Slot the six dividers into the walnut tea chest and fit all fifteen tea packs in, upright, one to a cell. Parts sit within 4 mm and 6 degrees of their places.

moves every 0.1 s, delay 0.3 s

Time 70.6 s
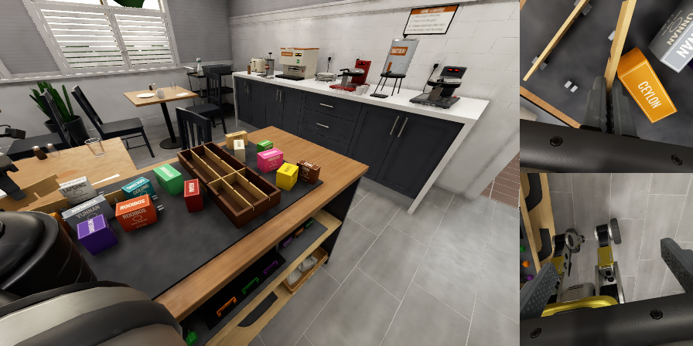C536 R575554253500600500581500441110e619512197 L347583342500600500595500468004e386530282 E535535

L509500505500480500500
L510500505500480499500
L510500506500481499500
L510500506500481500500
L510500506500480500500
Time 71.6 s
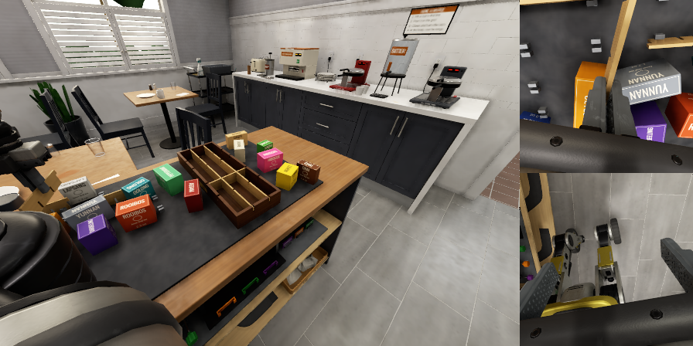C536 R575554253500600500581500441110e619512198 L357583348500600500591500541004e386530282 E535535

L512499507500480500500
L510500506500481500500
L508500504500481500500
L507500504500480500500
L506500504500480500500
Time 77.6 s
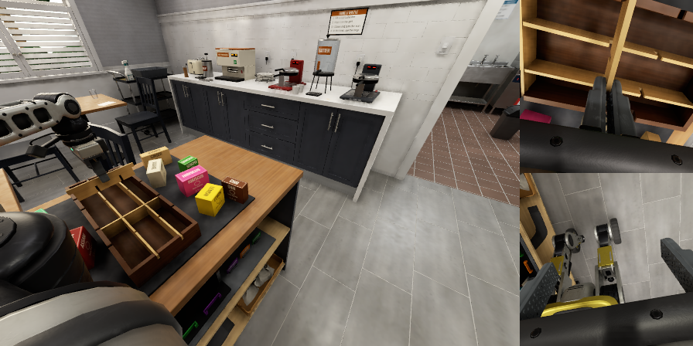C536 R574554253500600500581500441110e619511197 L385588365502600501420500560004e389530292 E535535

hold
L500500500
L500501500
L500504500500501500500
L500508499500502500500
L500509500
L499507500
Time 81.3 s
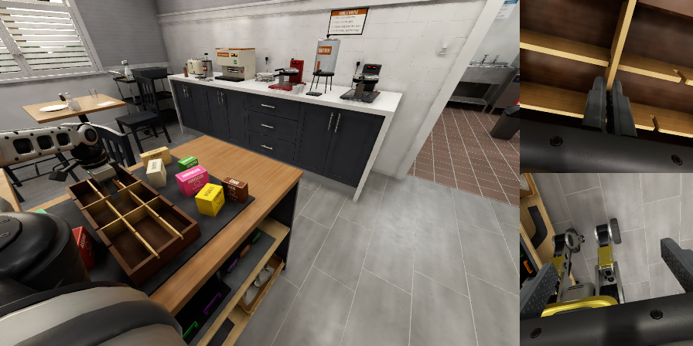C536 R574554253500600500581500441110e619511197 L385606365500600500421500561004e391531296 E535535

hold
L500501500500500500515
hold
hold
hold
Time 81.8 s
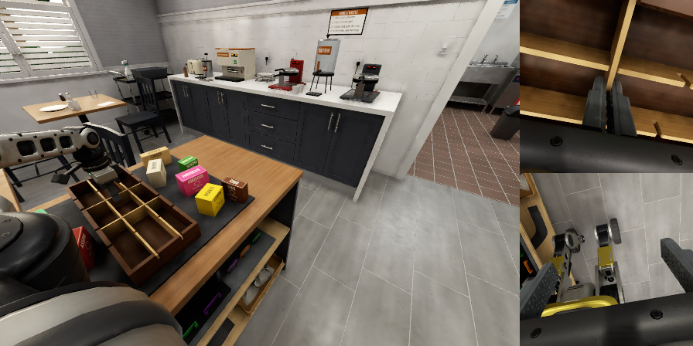C536 R574554253500600500581500441110e619511198 L385607365500600500421500561004e391531296 E535535

L500489500
L500470500
L495459495
L486460487e493497482
L475472477e491499476
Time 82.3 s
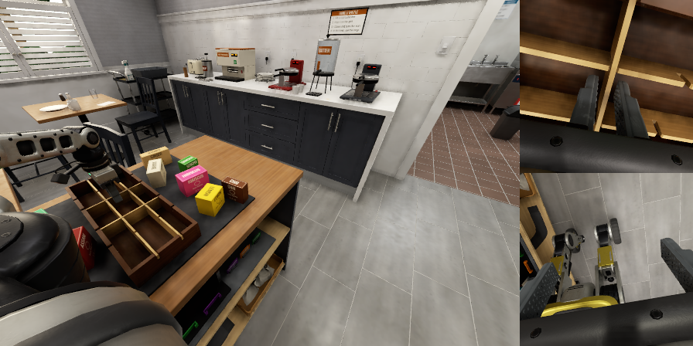C536 R575554253500600500581500441110e619511197 L385606365500600500421500561019e391531296 E535535

L465488469e491498473
L459499463
L458501461
L459501462
L458501463
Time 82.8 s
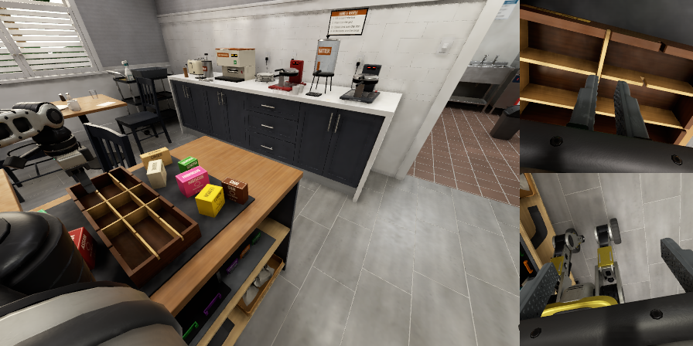C536 R574555253500600500581500441110e619512198 L375590356500600500421500561019e387530285 E535535

L458502462
L459502462500499500500
L459501462
L458501462
L459501464
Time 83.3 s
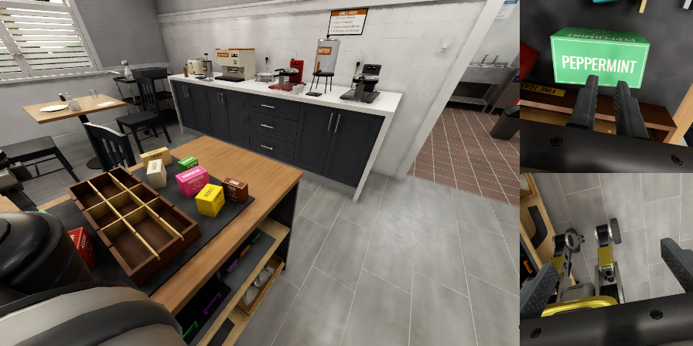C536 R575554253500600500581500441110e619512197 L352591335500600500421500561019e384529271 E535535

L462501466
L469501471
L476501478
L485501487
L493500495
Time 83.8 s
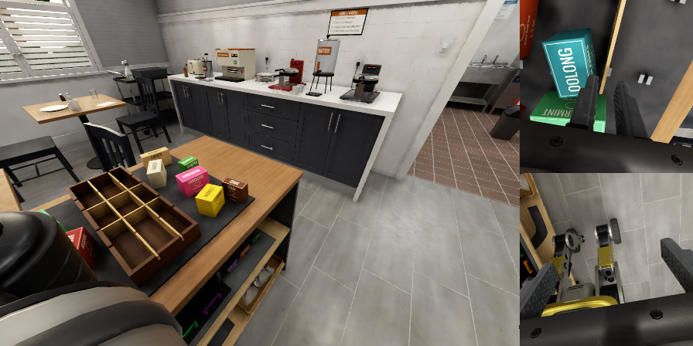C536 R575554253500600500581500441110e619512197 L329591315501600500420500561019e384531268 E535535

L498500499
hold
hold
L505513501
L509527501
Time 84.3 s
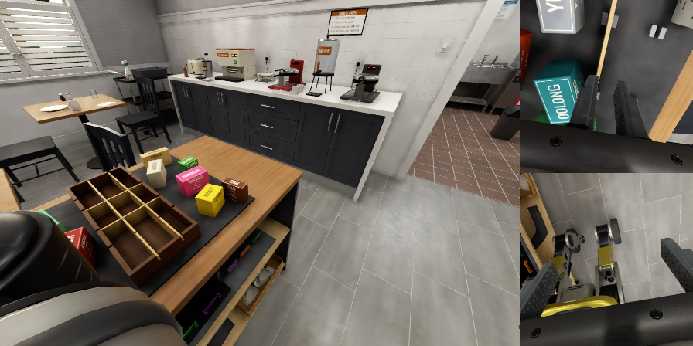C536 R575554253500600500581500441110e619512197 L322592309500600500421500561019e384533272 E535535

L507533500500499500500
L503532500
L501526501
L500519501
L500510500
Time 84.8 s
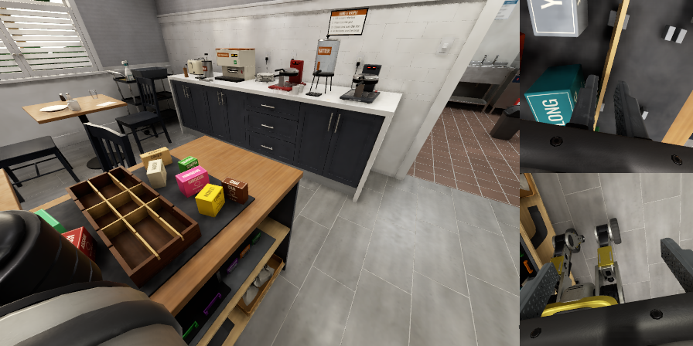C536 R575554253500600500581500441110e619512198 L325603309500600500420500560019e384537269 E535535

hold
hold
L499499500500500500491
hold
L500500500500500500495
hold
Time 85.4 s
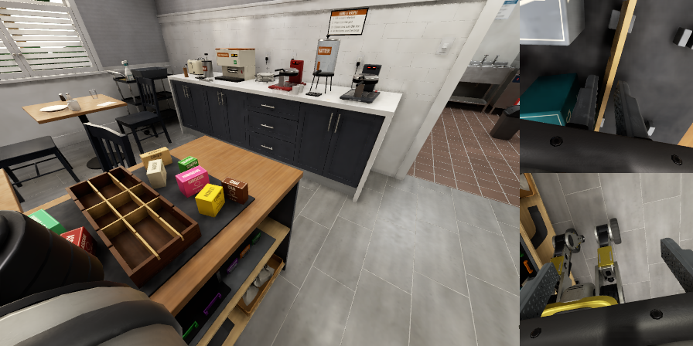C536 R574554253500600500581500441110e619512198 L325610309500600500420500560019e384542270 E535535

L500500500500500500497
hold
hold
hold
L500487500
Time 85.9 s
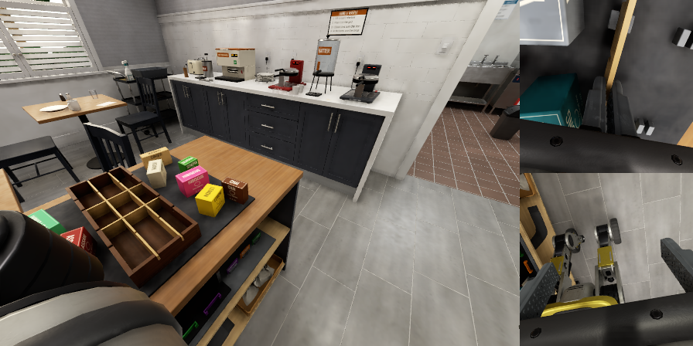C536 R574554253500600500581500441110e619512197 L325610309500600500420500560004e384542270 E535535

L500472500
L500460500
L502455502
L507457510
L514464520
L522478532
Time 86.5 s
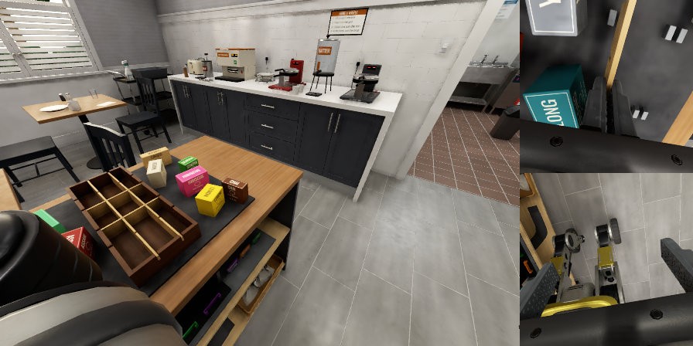C536 R574554253500600500581500441110e619512198 L325599309500600500420500560004e384536268 E535535

L528492541e502490512
L530499544501500499500e502494516
L530500544e502500519
L530499544e503501521
L530500544
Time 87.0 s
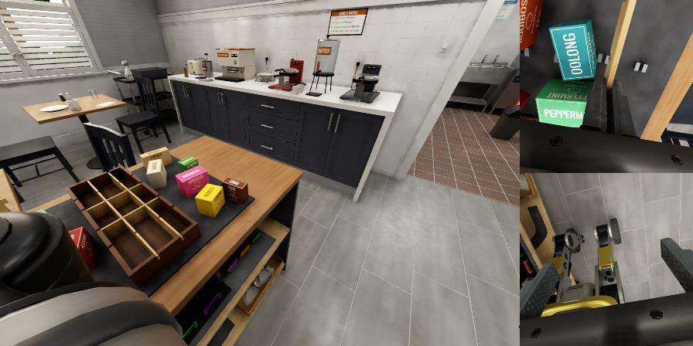C536 R575554253500600500581500441110e619512198 L334583322500600500420500560004e384527270 E535535

L530501543501500500500
L529500543
L529499543
L530500543
L530501543501500499500
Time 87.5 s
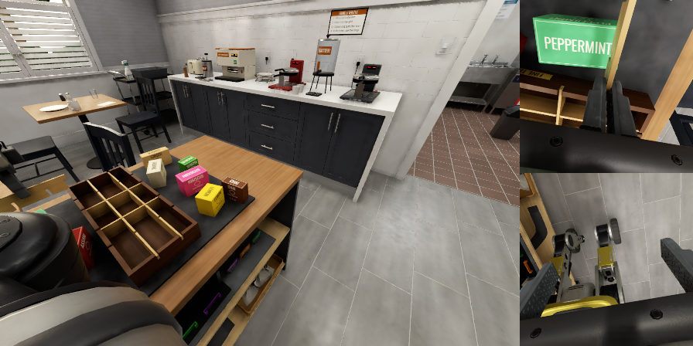C536 R574554253500600500581500441110e619512197 L351583346501600501420500560004e386527283 E535535

L528502542
L523509535
L518517526
L509519514
L502517504
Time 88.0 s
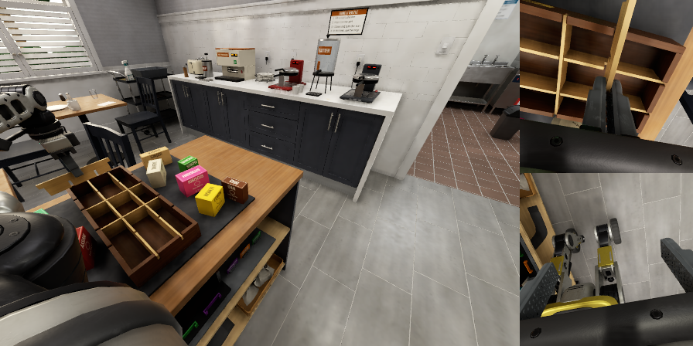C536 R574554253500600500581500441110e619512198 L367583369502600502420500560004e394530301 E535535

L499510500
L500504499
hold
hold
L500503500500501500500
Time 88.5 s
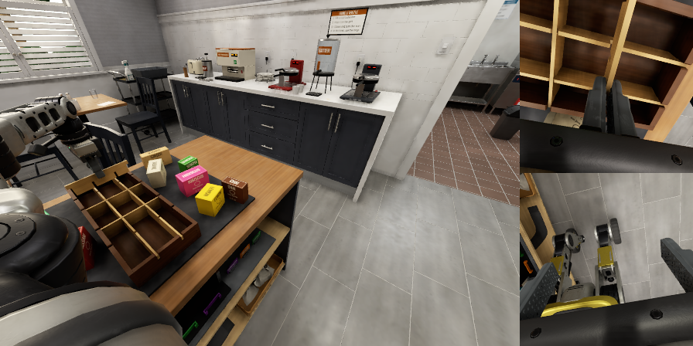C536 R575554253500600500581500441110e619512198 L372591376502600502420500560004e398533308 E535535

L499507500500502500500
L499509500
L500507501
L500505501
L499504500
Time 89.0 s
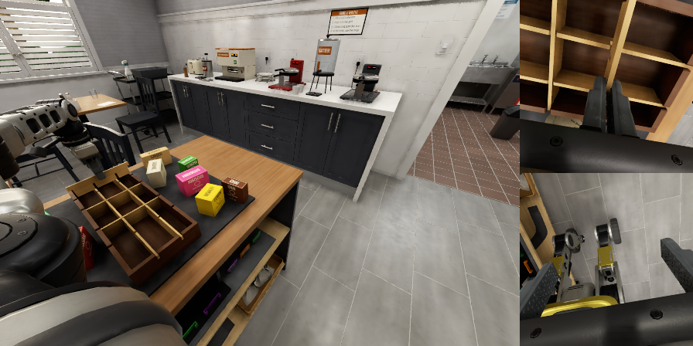C536 R575554253500600500581500441110e619512198 L372593376502600502421500561004e398533308 E535535

L500503499
L501503499
L500502500
L499503500501500499500
L499505500
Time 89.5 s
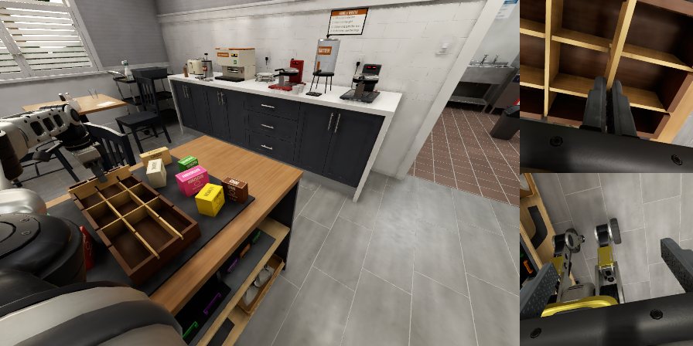C536 R574554253500600500581500441110e619512198 L372596376502600502421500561004e398533309 E535535

L500506500
L500505500
L500504500
L499502498
L498501497
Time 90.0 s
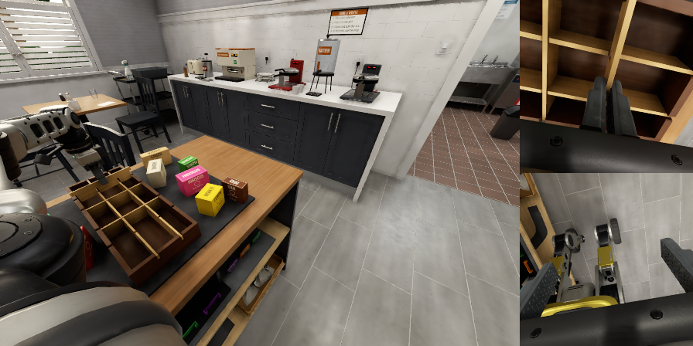C536 R574554253500600500581500441110e619512198 L372598376503600503421500562004e398534309 E535535

L498501498
L499502499499500501500
L500503500497500502500
L500504500497500502500
L500504501
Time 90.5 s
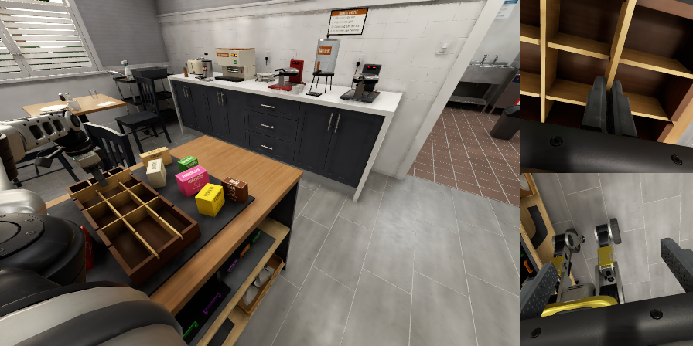C536 R574554253500600500581500441110e619512198 L371600375503600503421500562004e398533308 E535535

L501504501
L501503502
L500502502
L500502500
L501503498
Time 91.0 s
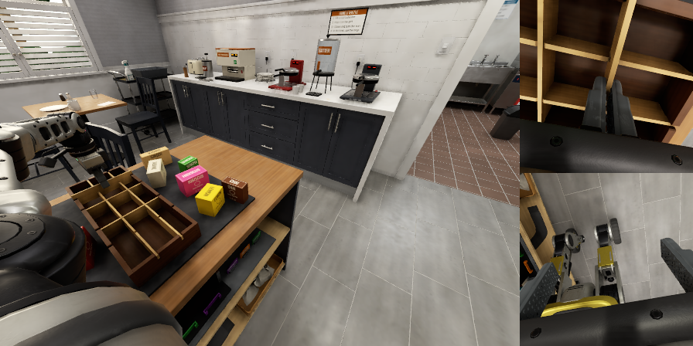C536 R574554253500600500581500441110e619512198 L371602376500600500421500562004e400535310 E535535

L500503499
L500503501
L500507501
L500510500
L500509500
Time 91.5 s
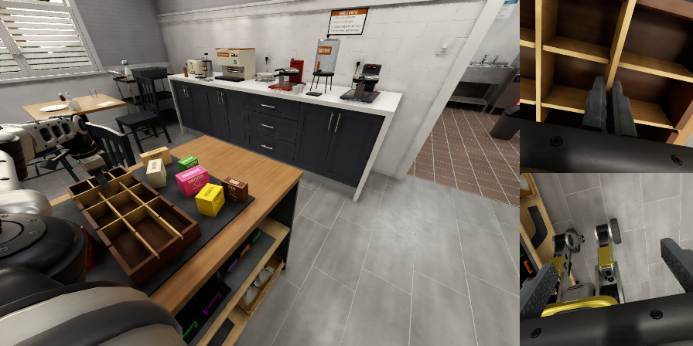C536 R575554253500600500581500441110e619512198 L372603375500600500421500562004e400535310 E535535

L500506500
L500503500
hold
hold
L500500500500500500515
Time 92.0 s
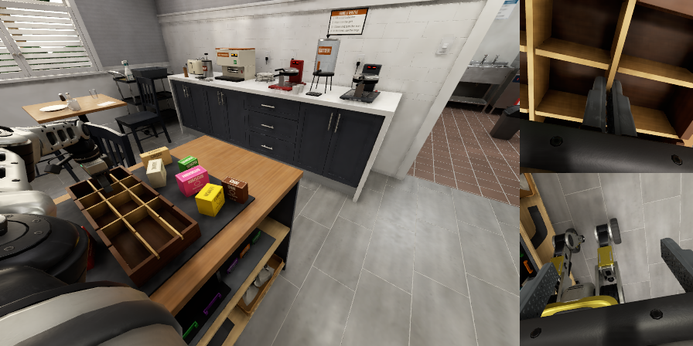C536 R574554253500600500581500441110e619512197 L372607376500600500421500562004e401536311 E535535

hold
hold
hold
L500490500
L500471500
